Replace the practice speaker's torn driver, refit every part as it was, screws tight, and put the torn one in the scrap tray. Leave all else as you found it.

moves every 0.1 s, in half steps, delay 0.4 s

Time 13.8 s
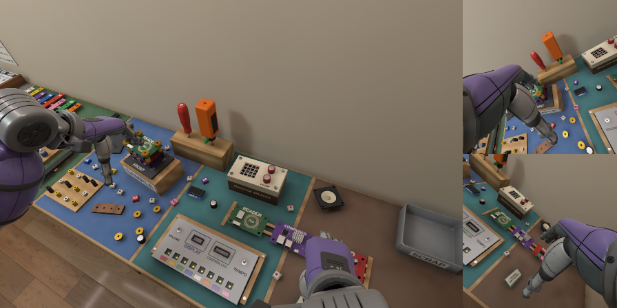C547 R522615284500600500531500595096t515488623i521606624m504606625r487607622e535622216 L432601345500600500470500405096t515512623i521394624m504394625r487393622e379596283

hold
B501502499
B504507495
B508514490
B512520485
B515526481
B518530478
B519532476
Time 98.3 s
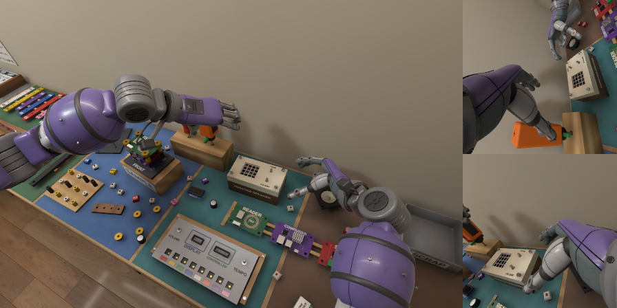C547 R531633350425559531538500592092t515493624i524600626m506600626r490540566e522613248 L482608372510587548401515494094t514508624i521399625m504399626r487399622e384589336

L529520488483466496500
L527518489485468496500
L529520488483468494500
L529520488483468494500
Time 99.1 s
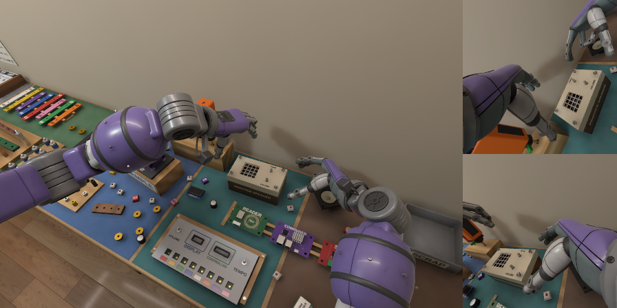C547 R531633350425559531538500592092t515493624i524600626m506600626r490540566e522613248 L494617367498597525418513444094t514508624i521399625m504399626r487399622e404597331

L529520488483468494500
L527522490485468496500
L525524491485470496500
L519534492489478495500
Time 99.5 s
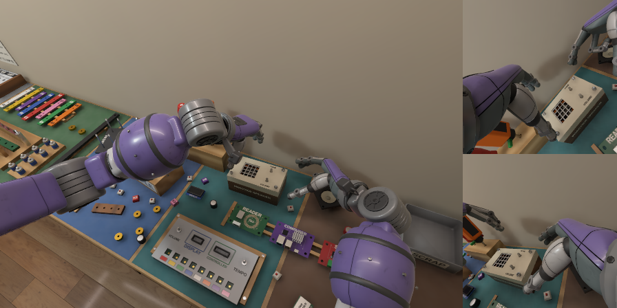C547 R531633350425559531538500592092t515493624i524600626m506600626r490540566e522613248 L501622364498599512436508424094t514508624i521399625m504399626r487399622e415599327

L509538495494488497500
L504526498
L502506500500498500500
hold
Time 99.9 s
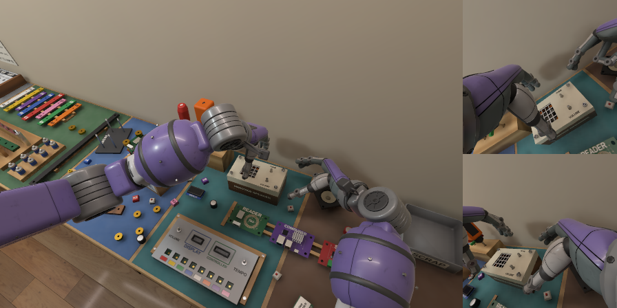C547 R531633350425559531538500592092t515493624i524600626m506600626r490540566e522613248 L506628361500600501453501411094t514508624i521399625m504399626r487399622e423601323

L500500500
L500502500
L500512500
L500522500
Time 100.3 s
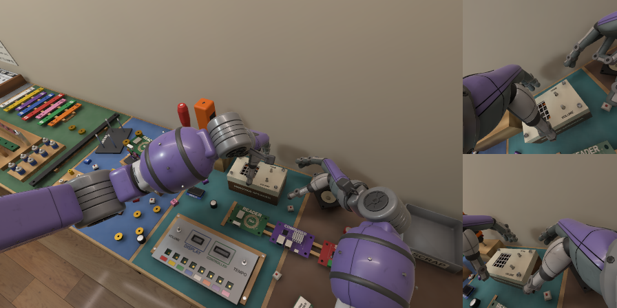C547 R531633350425559531538500592092t515493624i524600626m506600626r490540566e522613248 L507631361500600500456500410094t514508624i521399625m504399626r487399622e424601321

L502528500
L502528500
L502526498e496504499
L502524498
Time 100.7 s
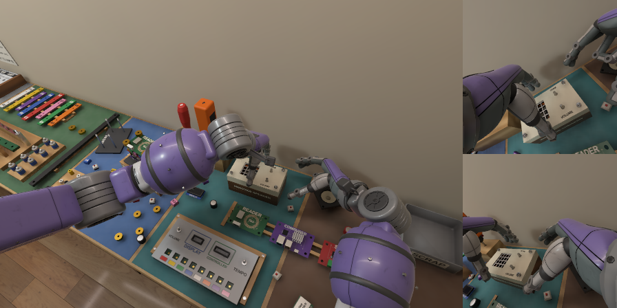C547 R531633350425559531538500592092t515493624i524600626m506600626r490540566e522613248 L506633361500600500456500410094t514508624i521399625m504399626r487399622e424602321

L500514500
hold
hold
Lt501495500i500505500m500504500r500504500
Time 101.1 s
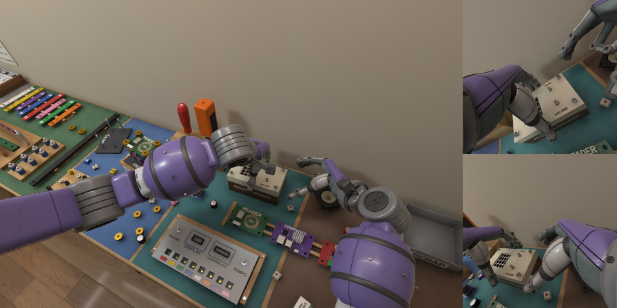C547 R531633350425559531538500592092t515493624i524600626m506600626r490540566e522613248 L507639361500600500456500410094t514508624i521399625m504399626r487399622e423603320

hold
Li500504500m500504500r500504500
Lt500496500i500504500m500504500r500504500
Lt500495500i500504500m500505500r500504500
Lt500495500i500504500r500504500
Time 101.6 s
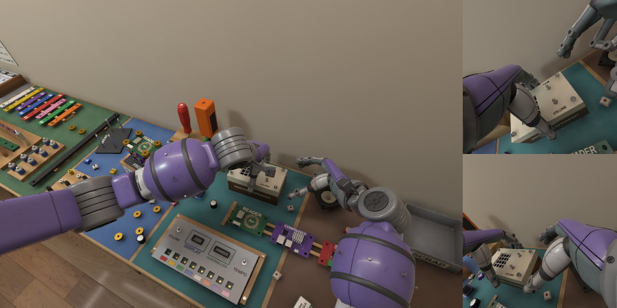C547 R531633350425559531538500592092t515493624i524600626m506600626r490540566e522613248 L507640361500600500456500410086t515504625i521403626m504402626r487402622e423604320

Lt500495500i500504500m500505500r500505500
Lt500499500i500501500m500500499r500506500
Lt500489501i500505501m500502500
L500500500t500478501i500510501m500504500r500502500
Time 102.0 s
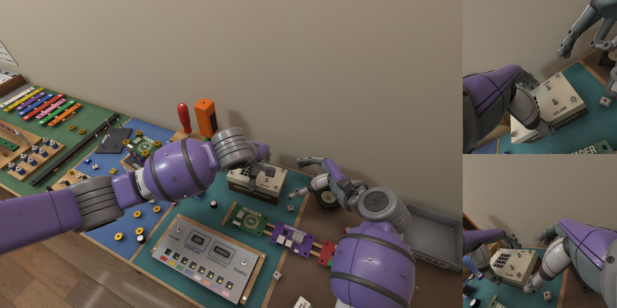C547 R531633350425559531538500592092t515493624i524600626m506600626r490540566e522613248 L507640361500600500456500410078t515500624i521407625m504407626r488406622e423604320

Lt500472499i500514500m500507500r500503500
hold
Lm500508499
hold
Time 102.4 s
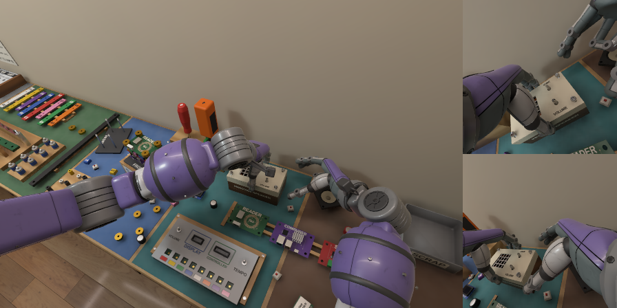C547 R531633350425559531538500592092t515493624i524600626m506600626r490540566e522613248 L507640361500600500456500410076t516499625i521408626m504408625r487409622e423604320

hold
Lt501475499i500511501
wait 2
Lt500475499
Lt499475499
Lt498475499
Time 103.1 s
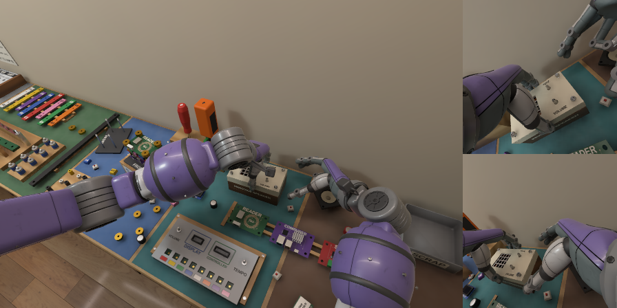C547 R531633350425559531538500592092t515493624i524600626m506600626r490540566e522613248 L507640361500600500456500410075t516497625i521408626m504408625r487408622e423604320

hold
hold
hold
L500498500500502500500
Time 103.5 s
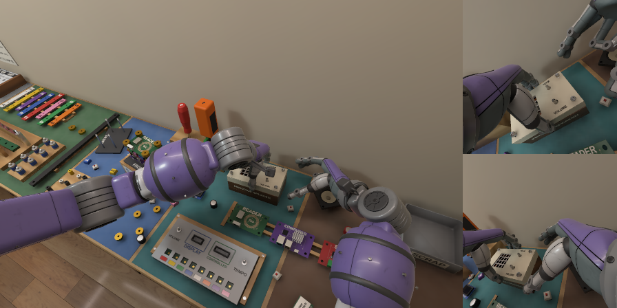C547 R531633350425559531538500592092t515493624i524600626m506600626r490540566e522613248 L507640361500600500456500410075t516497625i521408626m504408625r487408622e423604320

hold
L500496502500502500500
L500494500
L500494500
L500494500
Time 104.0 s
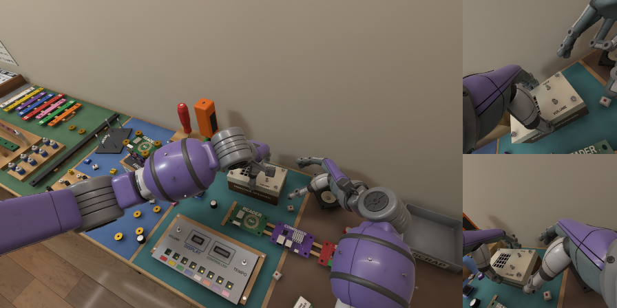C547 R531633350425559531538500592092t515493624i524600626m506600626r490540566e522613248 L507640361500600500455500411075t515497625i521408626m504408625r487408621e423604320

L500494500
L500494500
L500492500
L500492500
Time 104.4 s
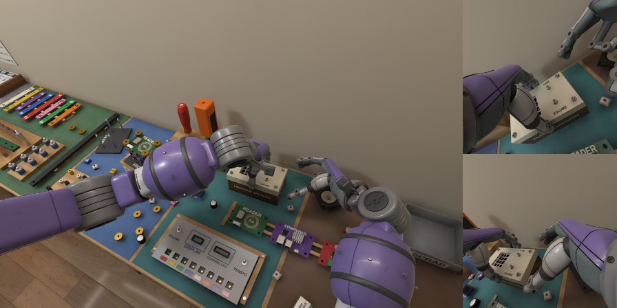C547 R531633350425559531538500592092t515493624i524600626m506600626r490540566e522613248 L507639361500600500455500411075t515497625i521408626m504408625r487408621e423603320

hold
hold
hold
Rt500505500i500495500m500495500 L500494500
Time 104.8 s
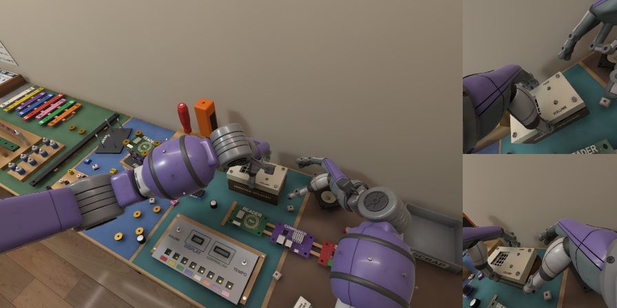C547 R531633350425559531538500592092t515493624i524600626m506600626r490540566e522613248 L507637361500600500455500411075t515497625i521408626m504408625r487408621e423603321

Rt500511500i500489500m500489500 L500486500
Rt500511500i500489500m500489500 L500482500
Rt500504500i500499500m500498500 L500484500500498498500
Rt501519499i499491500m500491499r500500498 L500480498
Rt500500499i500501500m500499500r500500501 L500474498
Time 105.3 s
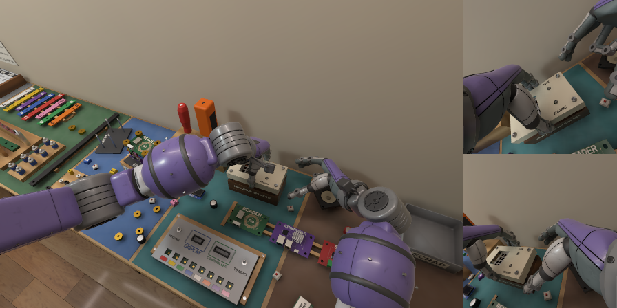C547 R531633350425559531538500592086t515496625i524597626m506597626r490540566e522613248 L507636361500600500455500411075t515497625i521408626m504408625r487408621e423603321

Rt500514499i500492500m500492499r500500499 L496474499
R498500500500498498500t499492500i500502500m500503500r500500501 L488480498
R493496507503490492500m500502500 L473482495
R485490512506478485500t500492500r500500501 L461484493
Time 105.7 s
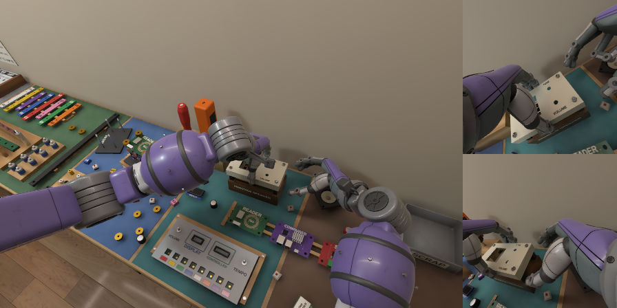C547 R531633350425559531538500592061t515511625i523587626m506587625r490540565e522613248 L507632360501600500455500411075t515497625i521408626m504408625r487408621e424602322

R480488517508472481500 L448484490
R478488517507470479500 L438480488
R478488517507470479500 L426476485e437510512
R480488515507470479500 L418474486
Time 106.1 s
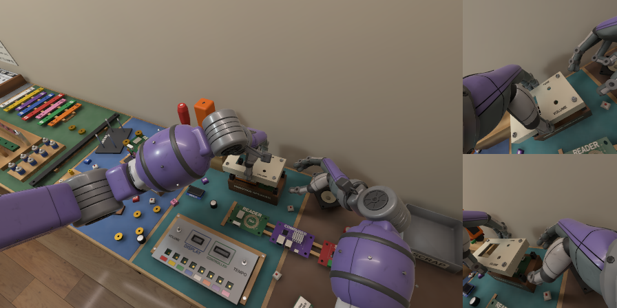C547 R530633350426561528533497594066t515507625i523587626m506588625r490540566e523612250 L503627359501600500455500411075t515497625i521408626m504408625r487408621e420603323

R478488515507472479500 L420474490
R478488517508472481500 L425472495
R478490515508470481500 L430474501
R480490515507470479500 L434476504
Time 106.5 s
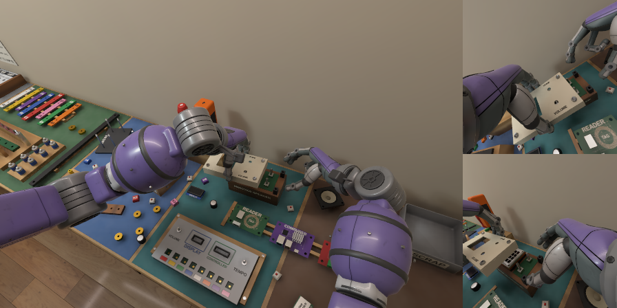C547 R525631353432571515510488599067t515506624i523588626m506588625r490540566e525607258 L489623357501600500455501411075t514497625i521407626m503408625r487408621e406605324

R480490517507472479500 L437476508
R478492515507470479500 L437474510
R477494513507472479500 L445478509
R478494515508472481500 L453480510
